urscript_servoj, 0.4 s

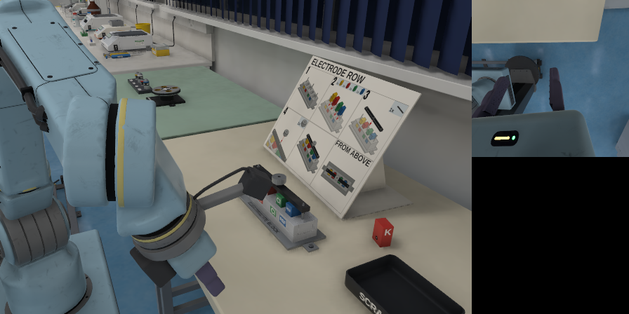R joints 71 13 -3 97 4 82 61, 265 -418 182, 42 7 -91, 19 -98 1, 72. Torso joints 385. Base. Camera 153 -728 484, 38 82 -43, 91 -42 -1
servoj([1.2466, 0.2342, -0.0522, 1.6905, 0.0712, 1.4291, 1.0685])
rq_move(0)
set_torso([0.385])
set_base([0.000, 0.000, 0.0000])

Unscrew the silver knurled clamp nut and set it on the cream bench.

servoj([1.0854, 0.1515, -0.0403, 1.7987, 0.0455, 1.2706, 1.4046])
rq_move(22)
